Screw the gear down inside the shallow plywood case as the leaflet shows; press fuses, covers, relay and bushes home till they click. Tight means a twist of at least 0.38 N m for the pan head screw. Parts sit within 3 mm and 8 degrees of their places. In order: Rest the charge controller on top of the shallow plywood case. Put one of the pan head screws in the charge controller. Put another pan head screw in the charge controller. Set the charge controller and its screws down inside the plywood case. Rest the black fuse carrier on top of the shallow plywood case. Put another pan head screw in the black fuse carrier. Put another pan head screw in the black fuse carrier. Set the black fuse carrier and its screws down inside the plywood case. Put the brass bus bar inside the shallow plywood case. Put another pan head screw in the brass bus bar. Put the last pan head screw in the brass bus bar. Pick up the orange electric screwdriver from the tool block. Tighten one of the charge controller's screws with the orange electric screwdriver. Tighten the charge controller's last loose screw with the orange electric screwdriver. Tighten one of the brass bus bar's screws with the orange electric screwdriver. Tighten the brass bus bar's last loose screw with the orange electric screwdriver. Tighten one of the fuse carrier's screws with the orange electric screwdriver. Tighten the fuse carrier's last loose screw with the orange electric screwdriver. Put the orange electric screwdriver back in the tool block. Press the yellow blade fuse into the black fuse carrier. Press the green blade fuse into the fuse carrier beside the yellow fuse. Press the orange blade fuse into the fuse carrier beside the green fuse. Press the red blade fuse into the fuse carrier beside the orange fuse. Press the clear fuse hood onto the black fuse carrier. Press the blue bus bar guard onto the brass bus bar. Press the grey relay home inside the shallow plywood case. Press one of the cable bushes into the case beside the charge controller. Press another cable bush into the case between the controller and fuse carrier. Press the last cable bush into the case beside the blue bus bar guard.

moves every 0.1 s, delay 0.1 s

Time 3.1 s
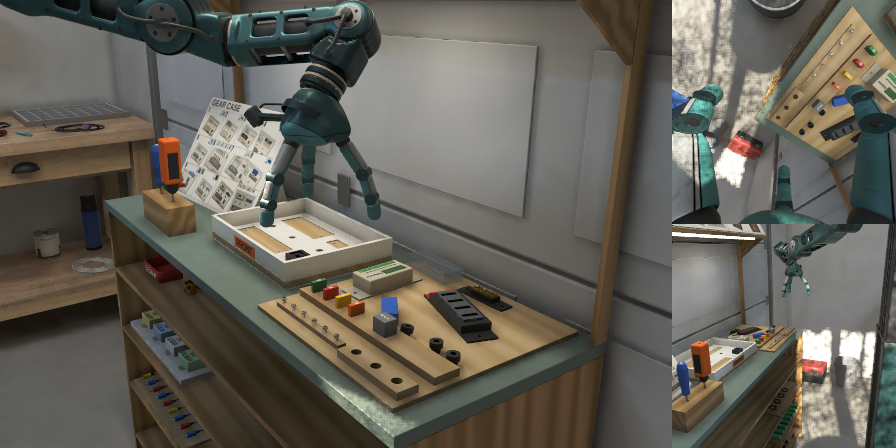C519 R493573475500600500576500565148t500416653i573542653m427542653e443512504

hold
R502503506501497500500t500506500i495497500m505497500
R505508515502493499500t500512500i490494500m510494500
R507513526504488499500t500511500i490494500m510494500
R509517535506483499500t500509500i491495500m509495500
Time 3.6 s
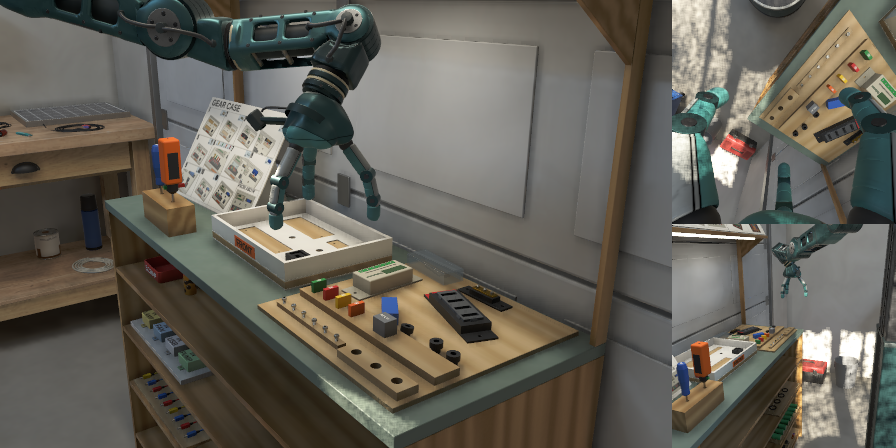C519 R495576481501600503569497573130t500427653i563537653m436537653e442516507

R509520542506479498500t500506500i491495500m509495500
R507522546506477498500t500505500i491495500m509495500
R504523548506475498500t500505500i491495500m509495500
R501522549506474499500t500507500i497498500m503498500
